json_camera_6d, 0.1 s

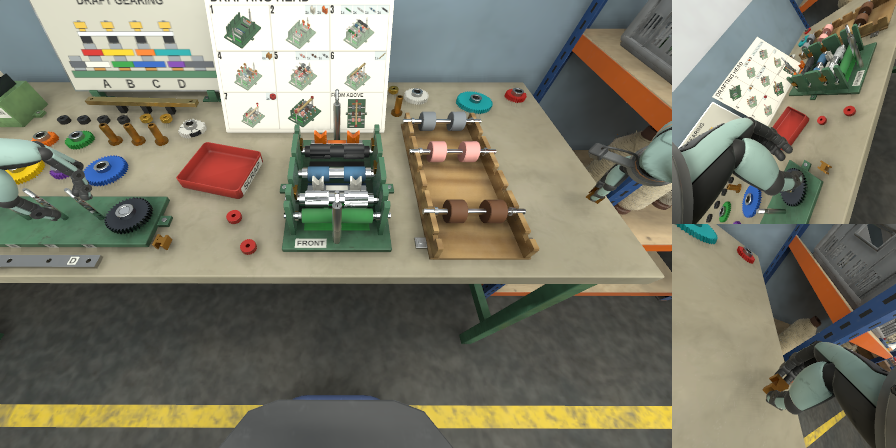R 532 -64 546, 0 56 83, 72 -57 39, 17, tips 13 26 105, 18 55 105, 3 55 105. L -347 -28 346, 0 57 82, -43 74 -51, 25, tips 12 -21 104, 18 -59 106, 3 -59 105. Base. Head 0 42. Camera 460, 0 -56 -83
{"right": {"position": [0.532, -0.064, 0.546], "rotation": [-0.694, -0.594, 0.407, 0.720, -0.573, 0.391], "gripper": 0.017, "thumb": [0.013, 0.026, 0.105], "index": [0.018, 0.055, 0.105], "middle": [0.003, 0.055, 0.105]}, "left": {"position": [-0.347, -0.028, 0.346], "rotation": [0.903, 0.354, -0.244, -0.430, 0.744, -0.512], "gripper": 0.025, "thumb": [0.012, -0.021, 0.104], "index": [0.018, -0.059, 0.106], "middle": [0.003, -0.059, 0.105]}, "base": [0.000, 0.000, 0.000], "head": [0.002, 0.734]}

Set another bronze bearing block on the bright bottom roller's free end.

{"right": {"position": [0.530, -0.092, 0.502], "rotation": [-0.700, -0.589, 0.404, 0.714, -0.577, 0.396], "gripper": 0.002, "thumb": [0.014, 0.037, 0.101], "index": [0.018, 0.047, 0.103], "middle": [0.004, 0.052, 0.104]}, "left": {"position": [-0.347, -0.028, 0.346], "rotation": [0.903, 0.354, -0.244, -0.430, 0.744, -0.512], "gripper": 0.026, "thumb": [0.012, -0.021, 0.104], "index": [0.018, -0.059, 0.106], "middle": [0.003, -0.058, 0.105]}, "base": [0.000, 0.000, 0.000], "head": [0.000, 0.732]}
